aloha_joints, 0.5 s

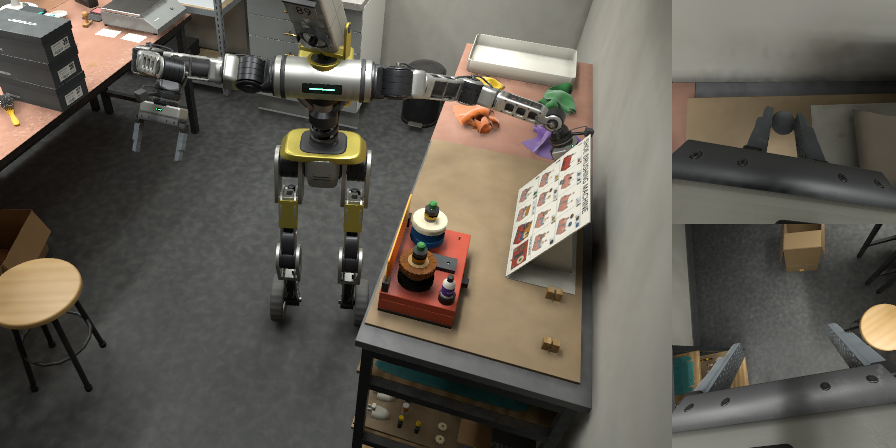R joints 145 80 -119 116 -98 86 48, 441 -398 350, 55 -15 -82, -26 -97 0, 110. L joints 120 128 -109 58 -104 50 -7, 64 843 79, 28 50 -82, 87 -49 0, 29. Torso joints 469. Base. Camera 1642 97 1232, -74 -2 -67, -6 100 3
[2.097, 2.233, -1.905, 1.010, -1.821, 0.876, -0.120, 0.26, 2.523, 1.401, -2.070, 2.017, -1.702, 1.498, 0.829, 1.00, 0.469, 0.000, 0.000, 0.000]

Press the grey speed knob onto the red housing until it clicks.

[1.895, 2.468, -1.583, 1.383, -1.616, 1.147, -0.430, 0.00, 2.522, 1.400, -2.071, 2.016, -1.701, 1.497, 0.829, 1.00, 0.469, 0.000, 0.000, 0.000]
